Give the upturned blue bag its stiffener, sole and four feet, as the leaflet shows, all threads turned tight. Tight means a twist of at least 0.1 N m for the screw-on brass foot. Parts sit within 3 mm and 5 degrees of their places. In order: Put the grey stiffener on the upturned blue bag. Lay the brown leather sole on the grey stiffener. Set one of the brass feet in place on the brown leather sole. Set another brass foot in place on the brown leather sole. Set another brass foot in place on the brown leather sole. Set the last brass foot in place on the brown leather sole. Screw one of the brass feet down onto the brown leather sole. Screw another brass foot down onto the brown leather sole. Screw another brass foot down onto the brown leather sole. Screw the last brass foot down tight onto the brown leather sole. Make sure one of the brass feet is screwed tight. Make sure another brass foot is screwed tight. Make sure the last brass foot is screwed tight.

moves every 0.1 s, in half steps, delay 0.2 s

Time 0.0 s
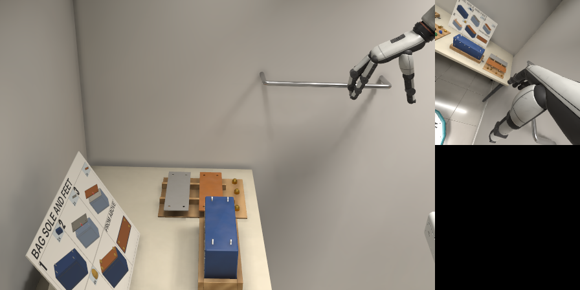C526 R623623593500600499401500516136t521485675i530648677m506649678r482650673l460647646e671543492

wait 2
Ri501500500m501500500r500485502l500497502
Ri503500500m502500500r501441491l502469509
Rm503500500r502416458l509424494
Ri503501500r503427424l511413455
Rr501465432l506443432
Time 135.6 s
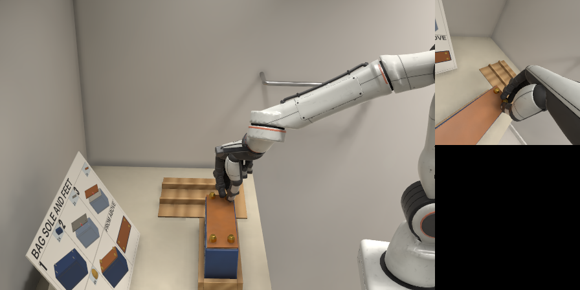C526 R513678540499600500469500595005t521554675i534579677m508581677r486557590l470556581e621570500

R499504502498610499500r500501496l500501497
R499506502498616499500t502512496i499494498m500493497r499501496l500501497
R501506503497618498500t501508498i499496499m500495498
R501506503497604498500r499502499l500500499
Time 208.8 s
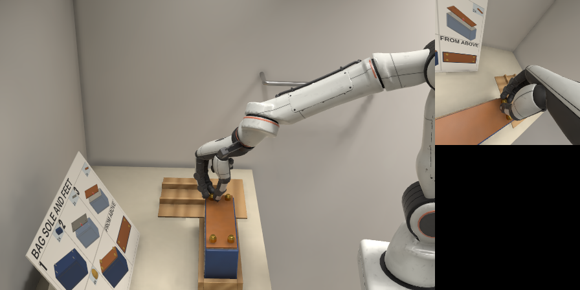C526 R502678540501600501428500569008t521552677i534582678m509581678r486557594l470556584e620570501

R497504501499572502500r500501497l500500497
R497502501500586500500t501504499i499496499r500501497
R497502501501594498500r500500497l501501498
R497502501500600500500t502505499
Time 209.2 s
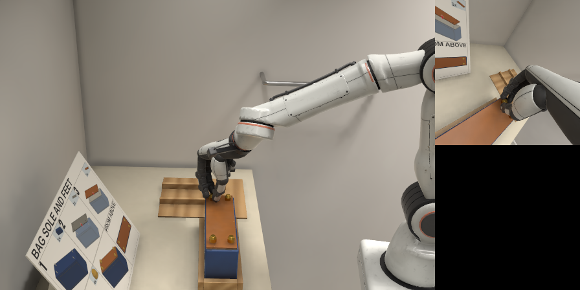C526 R502679540499600500451500587007t520553676i534581678m509581678r486557592l470556583e616570501

R498504503498602499500
R498504503499604497500
R498504503499606497500
R499504502498602499500
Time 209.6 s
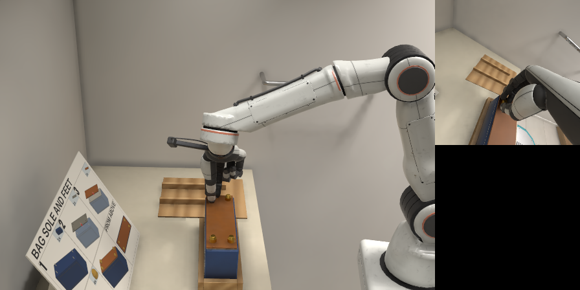C526 R501678540499600500522500598007t520552676i533580678m509580678r486557589l470557581e596576501

R499504502498566499500
R500504500499524497500
hold
R502504501500502500500
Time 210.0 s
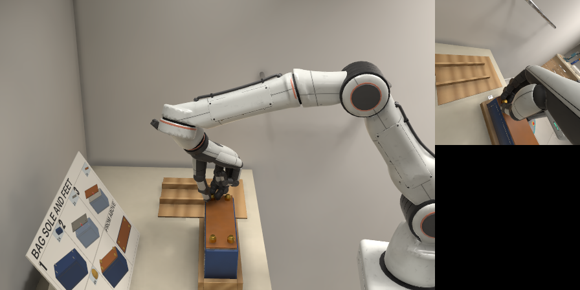C526 R501678541500600500577500564007t520552676i533580678m509580678r486557589l470557581e578586504

hold
hold
R502500501t501505499i500499500m500498500
R502498501500494500500t500502500m500499500
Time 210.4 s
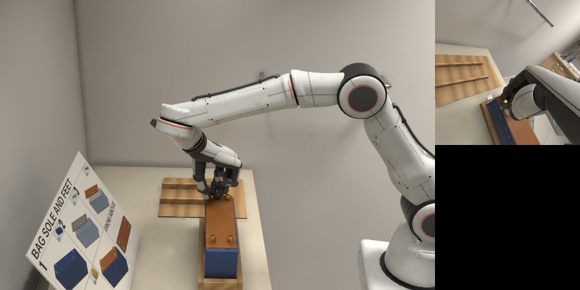C526 R501678541500600500577500563007t521552676i533580678m509580678r486557589l470557581e577587504

R502496501500458500500t500499500i500501500m500501500
R502496501500418500500t500498500
R503494499502400501500t500498500i500502500m500503500
R503496499502398501500t500497500i500503500m500503500
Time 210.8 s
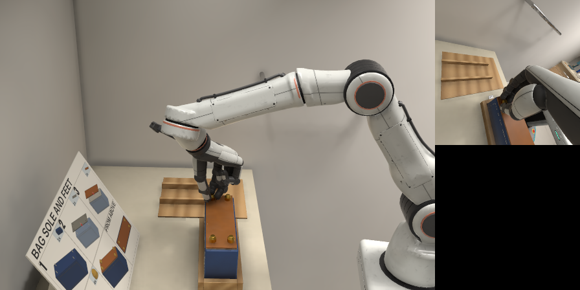C526 R501678541501600499561500579008t521551677i534581678m509580678r486557589l470557581e581584503

R503496499502398501500t500497500i500503500m500504500
R504496500501402503500i500503500m500503500r500500501
R504496500501406503500t500505500i500496500m500497500r500500505l500499504
R505496503501416503500i500495500
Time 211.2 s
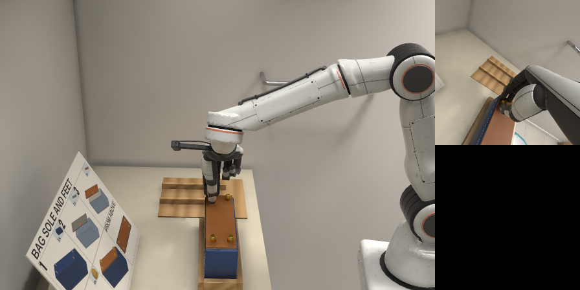C526 R501678540502600500489501599015t521548677i534584678m509584678r486557589l470557581e602574501

R503496504501426503500i500494500m500495500
R503498504501440503500t500505500i500500499m500501500
R503502504500470504500t501507498i499495498m500497499r499500499l500500499
R501504503498504503500m500498499r499500497l500500497
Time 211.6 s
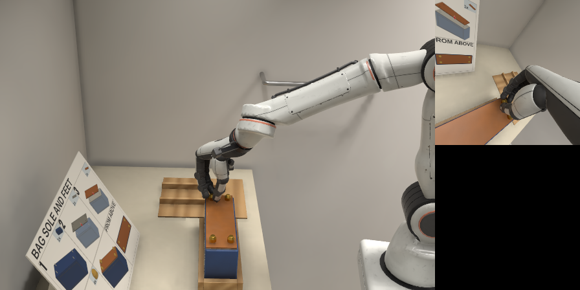C526 R502678540502600501433501574008t521552677i534582679m509581678r486557594l470556585e618570501

R499504502499540502500i499494499m500496499r500500496
R499504502499566502500l501500497
R497504501500580500500r500501498
R497504501500592500500
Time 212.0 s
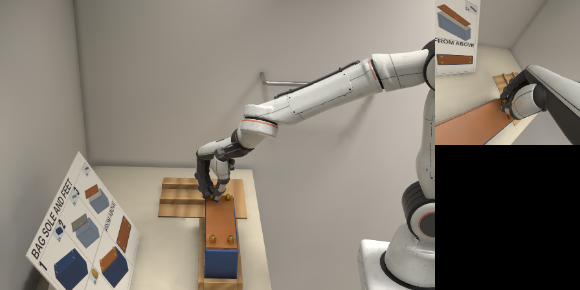C526 R502678540500600500440500580006t521553676i534580678m509581678r486557591l470556582e619570501

R496504503500598500500
R496504503498602499500
R498504503499606497500
R499504502499606497500
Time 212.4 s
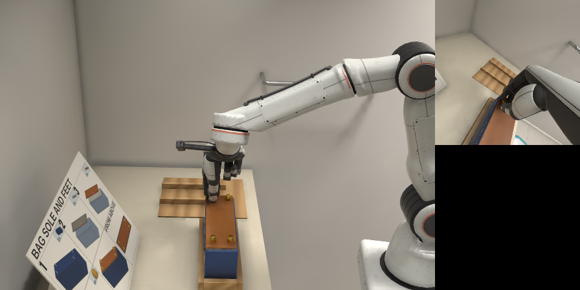C526 R501678540499600500505500600006t520553677i534579678m509580678r486558589l470556581e604573500

R499504502498608499500t503507498i500498499r500500499l500501499
R499502502498580499500t501503499i500499499m500499499
R501500503499540497500t500499500i499500500m500501500r500500501l500500501
R502498501499484497500t500498500i500501500r500500501l500499501
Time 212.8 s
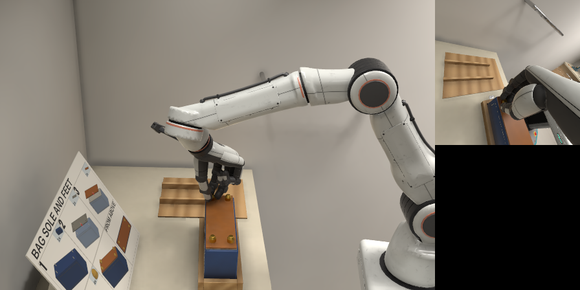C526 R501678541499600500572500570005t520553676i534579678m509580678r486558589l470556580e582583503

R502496501500432500500t500498500i500502500m500502500
R503496499500402500500t500498500i500503500m500503500
R504496497502398501500t500497500i500504500m500504500
R503496499502396501500t501496500i500505500r500500501l501500501
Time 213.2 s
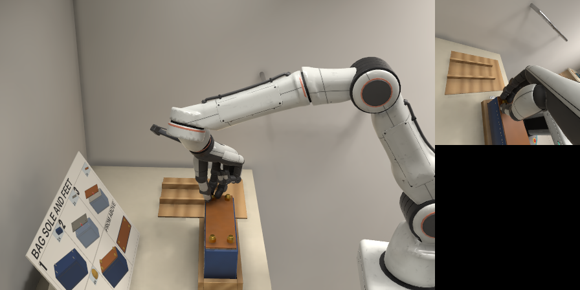C526 R501678541501600500552500585010t520550677i534581678m509582678r486558590l469556581e583583503

R504494500501400503500t501497500m500502500r500500503l501500502
R504494500501402503500t501501500i500499500m500499500r500499504l501500503
R504496500501412503500t501506500i500496500m500496500
R503496502501422503500
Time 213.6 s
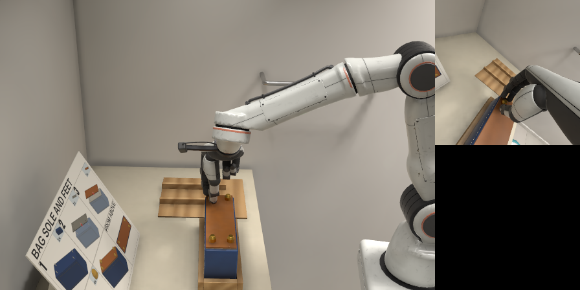C526 R502678540501600500478501598017t521547677i534586678m509585678r486558592l470556583e605573501

R503498504501432503500t500505500i500495500m500499500
R503500504501456503500t500504500i499500500m500501500
R501504503499488502500t500502499i499498499m500499499
R499504502499526502500t500505498i499497499m500496499r500501498l500500499
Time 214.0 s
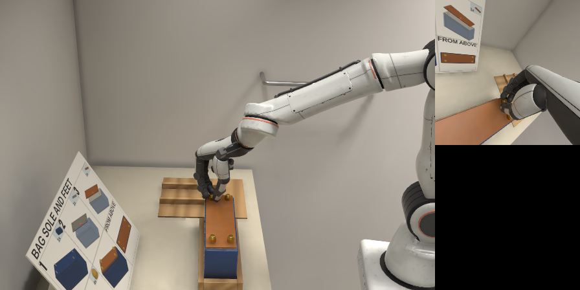C526 R502678540501600501429500570008t522553677i534582678m509583678r486557594l470556584e619570501

R499504502499556502500t500505498r500501497l500500497
R499502502499574502500r500501496
R499502502500588500500l500501498
R496502503500596500500t502505499
